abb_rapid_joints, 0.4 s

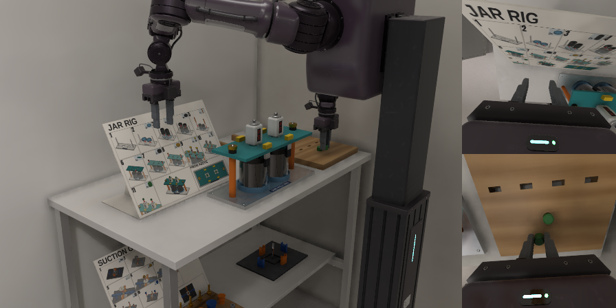R joints 77 74 -120 98 -48 -9 -68, 356 -413 33, 0 -1 -100, 0 -100 1, 21. L joints 106 46 -117 92 -74 11 -45, 521 266 243, 0 0 -100, 0 -100 0, 42. Torso joints 865. Base. Camera -578 1242 653, 61 -72 -33, -76 -65 0
T_ROB_R: MoveAbsJ [76.6,74.0,-120.2,97.9,-47.5,-9.5,-68.4], vmax, fine, tool0;
T_ROB_R: g_MoveTo 20.7;
T_ROB_L: MoveAbsJ [106.3,45.6,-117.0,91.5,-74.1,10.9,-45.3], vmax, fine, tool0;
T_ROB_L: g_MoveTo 42.2;
Set_torso [865.2];
Set_base [0.0,0.0,0.0];

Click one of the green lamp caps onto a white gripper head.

T_ROB_R: MoveAbsJ [82.7,74.6,-114.4,111.5,-61.2,-13.1,-55.9], vmax, fine, tool0;
T_ROB_R: g_MoveTo 7.7;
T_ROB_L: MoveAbsJ [106.3,45.6,-117.0,91.4,-74.1,11.0,-45.3], vmax, fine, tool0;
